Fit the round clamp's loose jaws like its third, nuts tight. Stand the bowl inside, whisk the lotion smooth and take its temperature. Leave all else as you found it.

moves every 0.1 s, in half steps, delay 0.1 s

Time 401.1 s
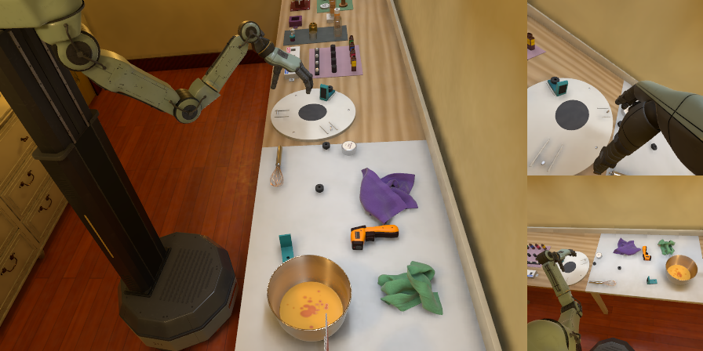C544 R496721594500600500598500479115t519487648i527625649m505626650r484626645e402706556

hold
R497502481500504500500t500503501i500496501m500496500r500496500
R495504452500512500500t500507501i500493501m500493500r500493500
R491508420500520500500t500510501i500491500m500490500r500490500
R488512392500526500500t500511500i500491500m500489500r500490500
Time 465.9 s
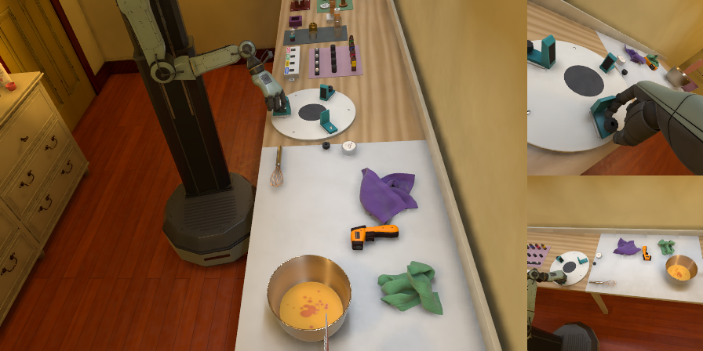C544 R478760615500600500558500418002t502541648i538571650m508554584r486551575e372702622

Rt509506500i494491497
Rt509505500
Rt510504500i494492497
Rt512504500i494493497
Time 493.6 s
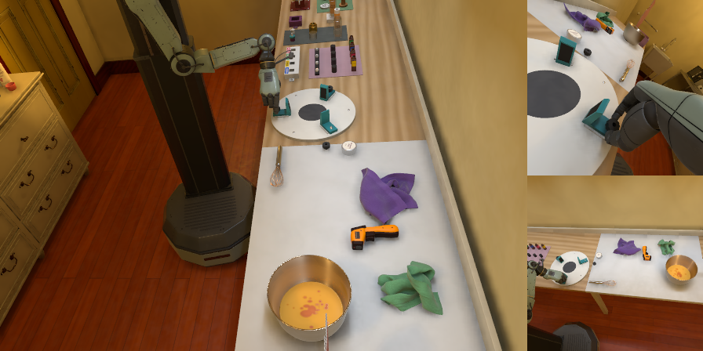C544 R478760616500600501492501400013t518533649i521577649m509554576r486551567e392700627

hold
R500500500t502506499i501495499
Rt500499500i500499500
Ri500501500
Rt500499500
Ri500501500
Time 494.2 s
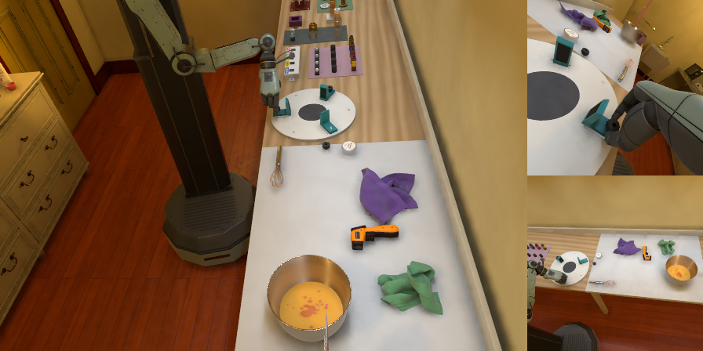C544 R478760616500600500492500400016t518531649i521579650m509554576r486551567e392700627

Rt500499500i500501500
Rt500496500i499504500
hold
Rm500499503r500499503
Rt501499500m500498508r500499506
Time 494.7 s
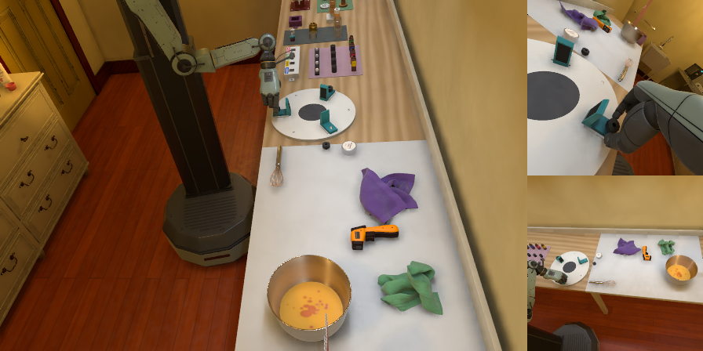C544 R478760616500600500492500400021t518528649i520582650m509554576r486551568e392700627

Ri500501500m500498509r500499506
Rt501500500i500501500m499499508r500499507
Ri500501500m499500506r500499506
Rm500500503r500499505
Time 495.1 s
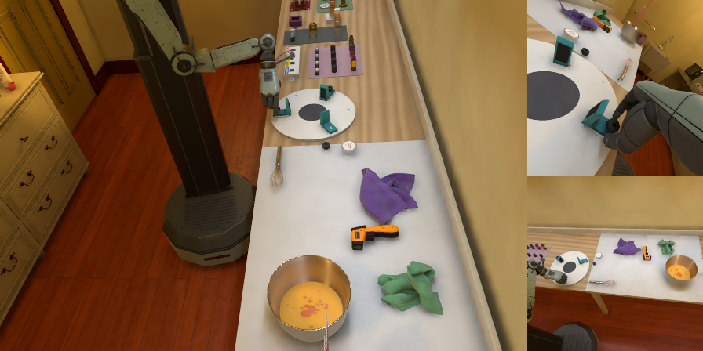C544 R478760616500600500492500400021t519528649i520584650m508552587r486549577e392700627

Rm500501502
Rm500501502
R500500500500490500500
R500500500500472500500
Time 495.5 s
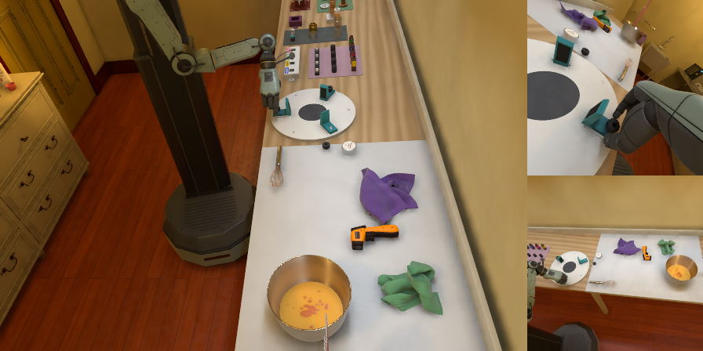C544 R478760616500600500498500400021t519528649i520584650m508552589r486549579e392700627

R498500499500458500500
R498500499500454500500
R498498499501456498500
R500500500501458498500
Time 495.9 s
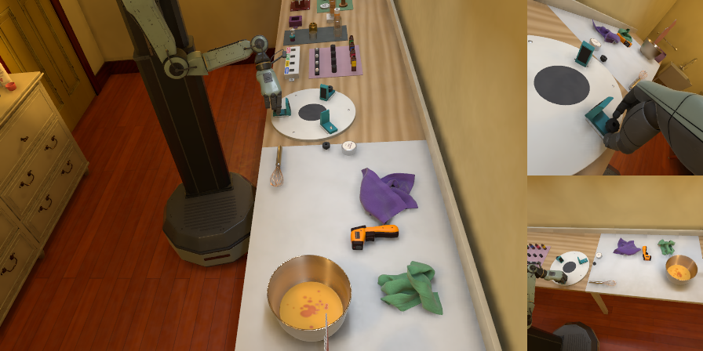C544 R478760616500600501528501404021t519528649i520584650m508552590r486549579e382702624

R500500500501460498500
R500500500501460498500
R498500499500460500500
R498500499500460500500
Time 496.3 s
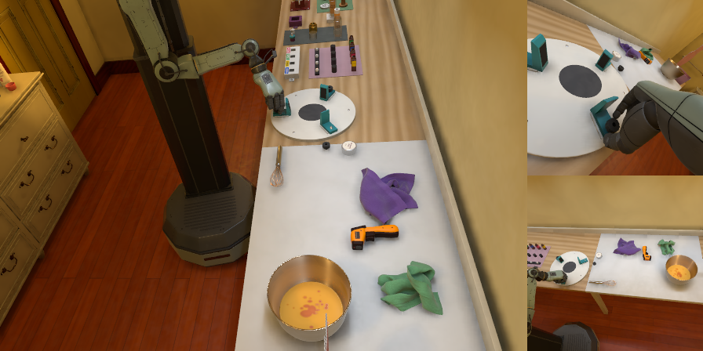C544 R478760616499600501556501417021t519528649i520584650m508552590r486549579e373702622

R500500500501460498500
R500500500501458498500
R500500500501458498500
R500500500501462498500
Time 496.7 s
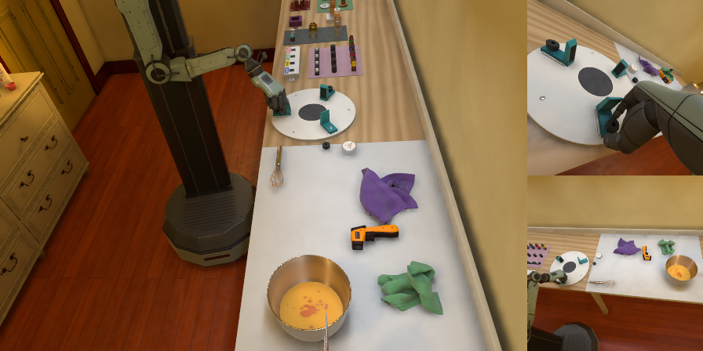C544 R478760616499600501579501439021t519528649i520584650m508552590r486549579e366702621

R500500500500466500500
R501500503500468500500
R501500503500468500500
R500500504498466499500
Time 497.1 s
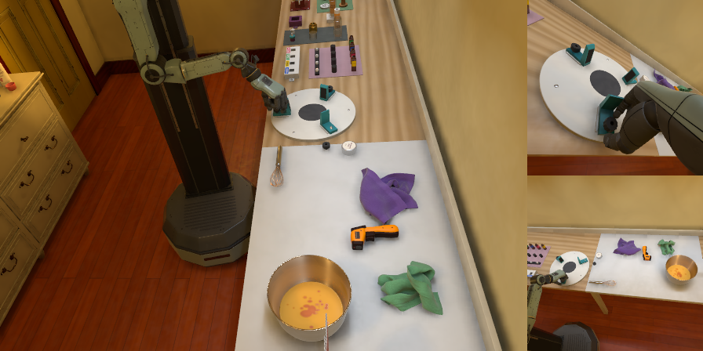C544 R478760614499600501591501459022t519528649i519586650m508553590r486549579e362702621

R502500505500504500500
Ri500497501
hold
hold
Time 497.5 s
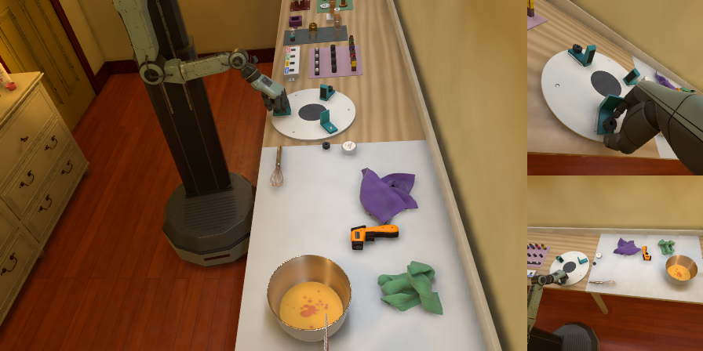C544 R478760614500600502590501457023t519528649i519587651m508552590r486549579e363702621

Ri501496500
R499500506497500501500i501496499
R499500506497512501500i501496499
R499502506497528501500i501496499
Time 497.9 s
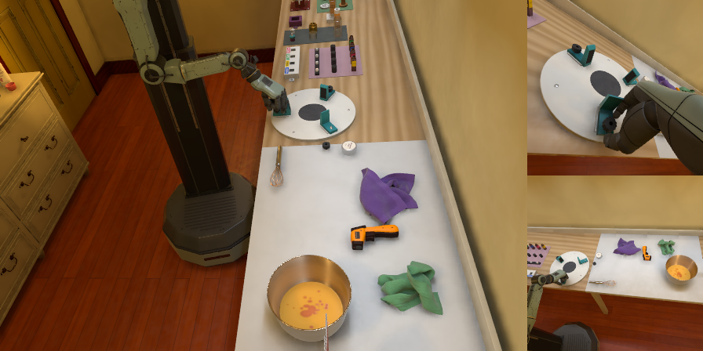C544 R478760614500600502588501453021t519528649i520584650m508552590r486549579e363702621

R498502504497536501500
R500500500500538500500i500499500
R500500500500538500500i499502500
R500500500499536502500
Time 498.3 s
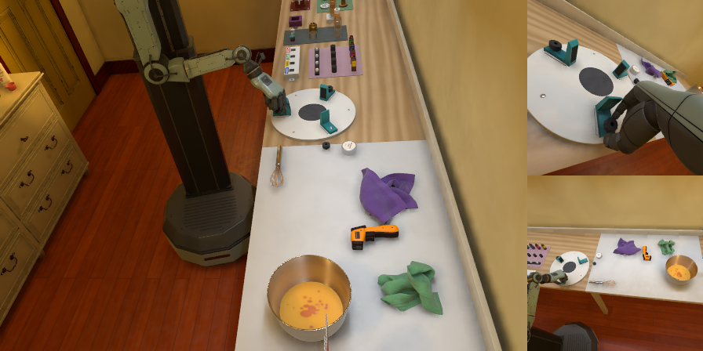C544 R478761615500600502569501428021t519528649i520583650m508552590r486549579e367702621

R500498500497524501500
hold
R500500500500500500500
hold
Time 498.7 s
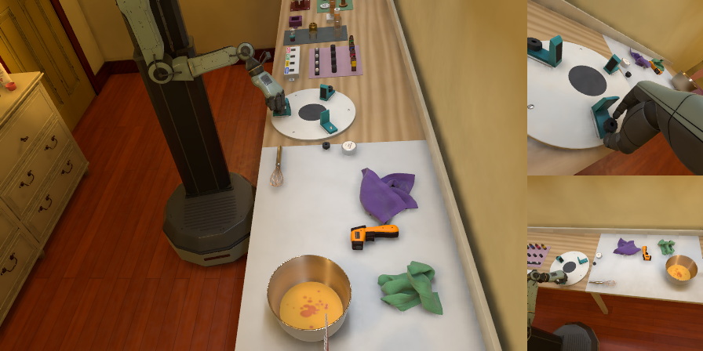C544 R478760615500600501564501423021t519528649i520584650m508553590r486549579e370702622

Rt500502500i500499500
Rt500505500i500496500
Rt500505500
Rt500501500i500496500
